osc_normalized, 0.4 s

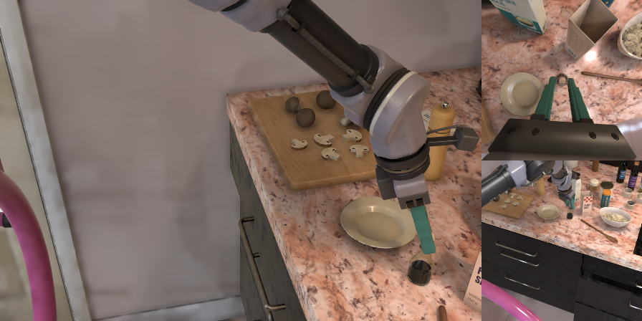R 128 -853 86, -2 -37 -93, -99 11 -3, 25. Camera -487 -574 673, 81 -1 -59, -2 -100 0

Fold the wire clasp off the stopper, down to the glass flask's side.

[0.012, 0.032, -0.034, -0.272, 0.021, -0.001, 1.00]
